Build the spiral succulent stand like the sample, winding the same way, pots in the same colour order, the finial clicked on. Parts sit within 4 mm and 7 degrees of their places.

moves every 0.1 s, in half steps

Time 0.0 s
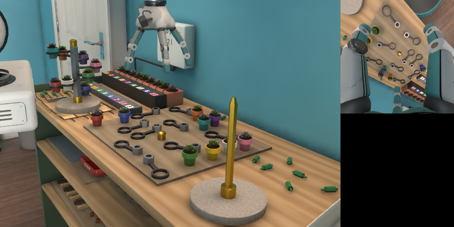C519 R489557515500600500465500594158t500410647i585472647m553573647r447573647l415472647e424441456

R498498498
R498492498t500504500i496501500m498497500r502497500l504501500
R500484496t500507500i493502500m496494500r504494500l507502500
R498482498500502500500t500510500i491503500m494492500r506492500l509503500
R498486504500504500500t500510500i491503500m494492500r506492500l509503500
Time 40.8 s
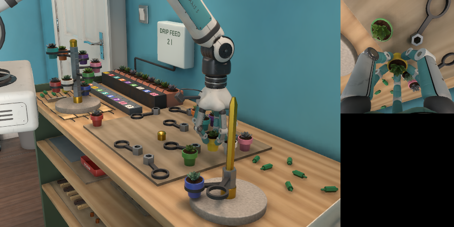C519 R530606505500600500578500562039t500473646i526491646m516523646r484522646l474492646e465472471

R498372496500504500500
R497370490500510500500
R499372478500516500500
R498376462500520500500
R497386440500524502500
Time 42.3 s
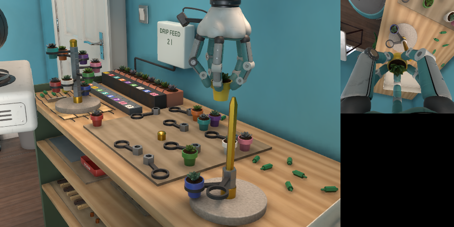C519 R525554441500600500600500499039t500473646i526491646m516523646r484522646l474492646e436443438

R494594438498522500500
R496612462500518500500
R497620480500514498500
R498616492498508498500
R496602498
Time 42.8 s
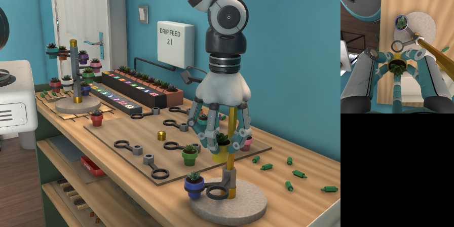C519 R525584431500600500599500484039t500473646i526491646m516523646r484522646l474492646e451451435

R496574500
R498546500
R498522500
hold
hold
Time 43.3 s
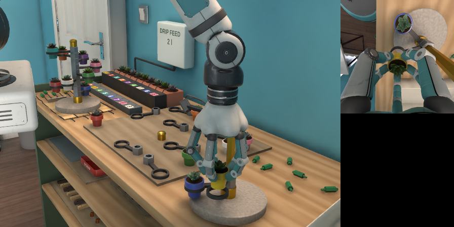C519 R525597431500600500599500484039t500473646i526491646m516523646r484522646l474492646e458456435

hold
hold
R500510498502500500500
R498524498
R498532498
R498532500
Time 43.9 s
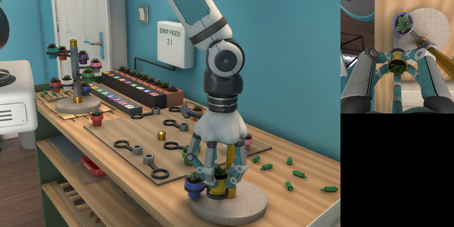C519 R525601431500600500599500484039t500473646i526491646m516523646r484522646l474492646e461459434

R498526500
R498518498
R498508498
hold
hold
R498500500t500507497i490503496m494492496r506492496l510503496
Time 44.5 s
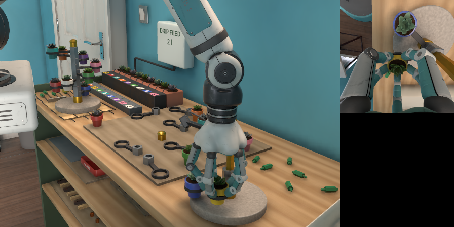C519 R525606431500600500599500484039t500473646i526491646m516523646r484522646l474492646e464461434

Rt500502499i496501499m498497499r502497499l503501499
Rt500499500i501500500m500501500r499500500l499500500
hold
Rt500499500m501501500r500501500
Ri501500500l499500500
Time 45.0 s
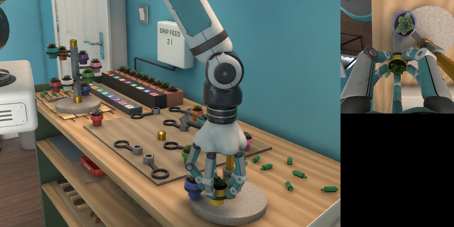C519 R525606431500600500599500484043t500471646i528491646m517524646r483524647l472491647e464461434

Rt500497500i503499500m502502500r499502500l497499500
R498486498t500495500i505498500m503504500r497504500l495498500
R498464498
R498432500
R498400500
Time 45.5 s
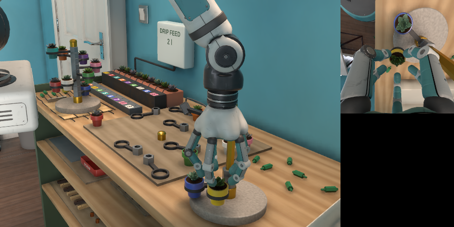C519 R525595431500600500599500484053t500466646i533489647m520528646r480528647l467489647e459457434

R496380500500502502500l499500500
R496372502500506502500t500499500
R493376510500512500500
R485388523500518500500
R474414538500520502500
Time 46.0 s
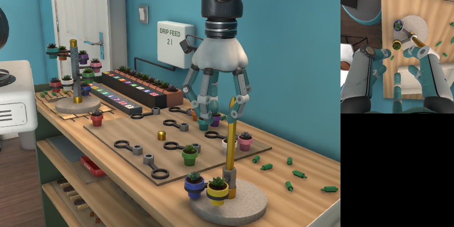C519 R522563435500600500596500473054t500465646i533489647m520528646r480528647l467489647e439445436

R467446552500520502500
R458480570500522500500
R447512585500524500500
R441538593500526500500
R441554595500526500500
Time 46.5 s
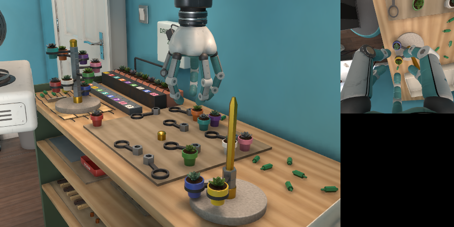C519 R509564457500600499588499452054t500465646i533489647m521528646r480528647l467489647e429441442

R441564593502522500500
R441568591502516500500
R443570591
R445572589502502500500
R445576585
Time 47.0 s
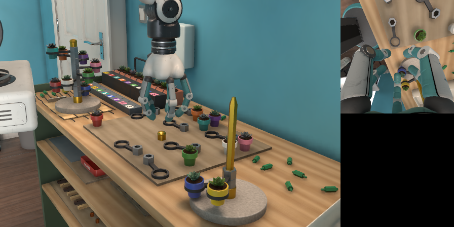C519 R494584483500600499583499444054t500465646i533489647m521528646r480528647l467489647e433443452

R447582583
R456584569
R471582546
R483572525
R494554508
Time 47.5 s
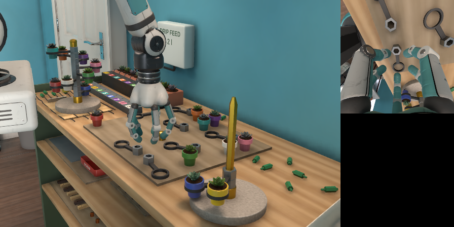C519 R485605497500600499583500444054t500465646i533489647m521528646r480528647l467489647e444453467

R498534498
hold
hold
hold
hold
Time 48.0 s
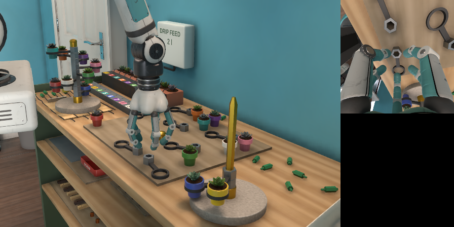C519 R485608497500600500583500444054t500465646i533489647m521528646r480528647l467489647e446455469

R500516498
R500534498
R500540498
R500538498
R498530496
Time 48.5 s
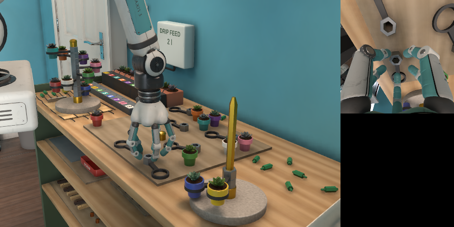C519 R485617497500600500583500444054t500465646i533489647m521528646r480528647l467489647e452461473

R498520498
R498510498
hold
hold
hold
Ri489504502l511503502
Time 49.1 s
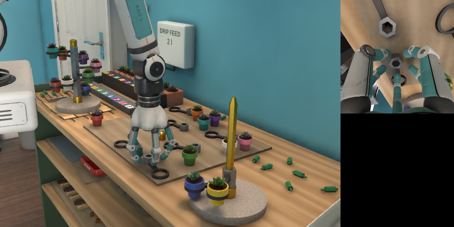C519 R485620497500600500583500444054t500465646i533489647m521528646r480528647l467489647e453463474

hold
Ri489504501l511504501
Ri488504500l512504500
Ri487504498l513505498
Ri486504497l515505496
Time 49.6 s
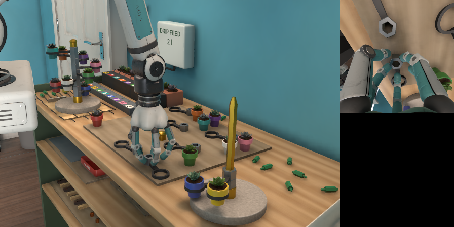C519 R485620497500600500583500444054t500465646i520494650m521528646r480528647l480494650e453463474

Ri484504495l517505494
Ri482503494l518503493
hold
Ri483501493l518500493
hold
Rl519501492
R500498496
R500476496
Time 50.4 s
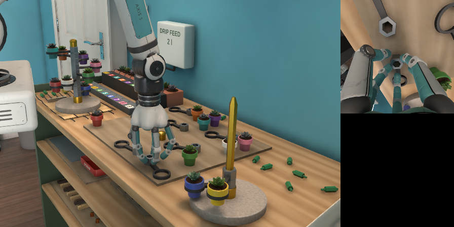C519 R485619497500600500583500444054t500465646i519497652m520528646r480528647l480497651e453462474

R500448494
R501418478500498500500
R505402456500496500500
R512400425500492500500
R516406401500490500500
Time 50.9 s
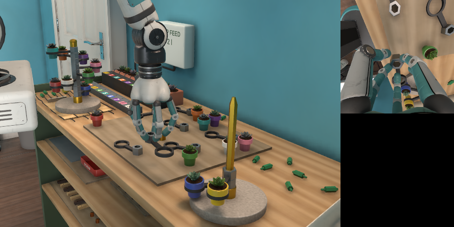C519 R487595485500600500585500448054t500465646i519497652m520528646r480528647l480497651e440449460

R522414391500488500500
R528418388498488502500
R544418395498490502500
R563416408498492500500
R582414427
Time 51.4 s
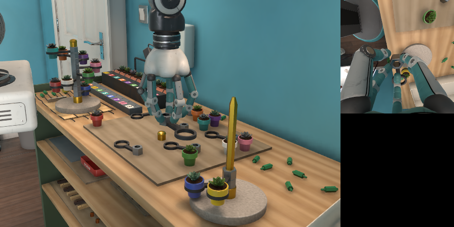C519 R499573458500600501590500455054t500465646i519497652m520528646r480528647l480497651e427440443

R597416444498498500500
R610422462498498500500
R615426475
R603436482
R583450485
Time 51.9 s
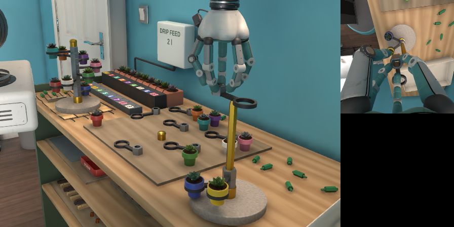C519 R528553450499600500590501456054t500465646i519497652m521528646r480528647l480497651e436444441

R554472491
R528492494
R512500497
hold
hold
hold
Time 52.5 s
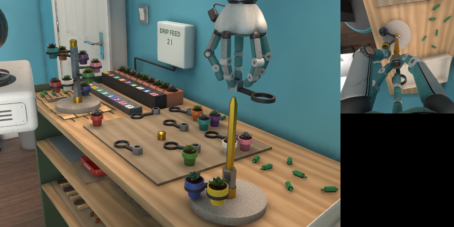C519 R534551449500600500590500456054t500465646i519497652m521528646r480528647l480497651e442446441

R496510498500500496500
R494522498498500494500
R496528500
R498530500
R498532498
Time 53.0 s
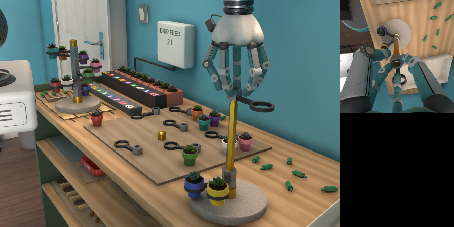C519 R534557449502600499590497456054t500465646i519497652m521528646r480528647l480497651e443447441

R496534498500500498500
R496534498495500490500
R496536498491500482500
R494534500489500477500
R494530500489500477500
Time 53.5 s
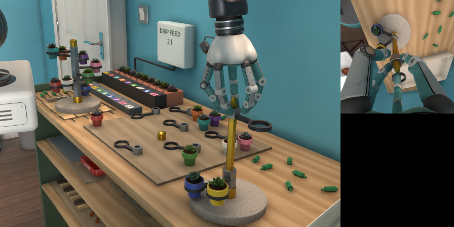C519 R534567449513599493589485457054t500465646i520495652m521528646r480528647l481495651e442447443

R494526498489500477500
R494526498489500477500
R494526498489500477500
R494528500489500477500
R494528500491500478500
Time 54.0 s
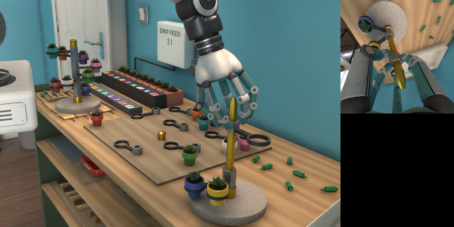C519 R533574449532593484584464459054t500465646i520495652m521528646r480528647l481495651e440446445

R494526498491500480500
R496528498491500480500
R496536498491500482500
R496548498493500488500
R498564498498500494500
